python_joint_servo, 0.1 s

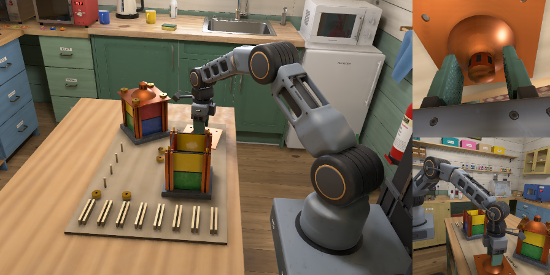R joints 54 51 70 0 59 -43, 393 -465 52, 0 0 -100, -19 -98 0, 48. Torso joints 512. Base. Camera 363 598 649, 1 -86 -52, -100 -4 5
arm.servo_j([0.949, 0.893, 1.224, 0.000, 1.026, -0.755])
arm.gripper.move(0.048)
torso.move(0.512)
base.move(0.000, 0.000, 0.000)

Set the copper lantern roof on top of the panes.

arm.servo_j([0.949, 0.893, 1.225, 0.000, 1.026, -0.756])
arm.gripper.move(0.008)
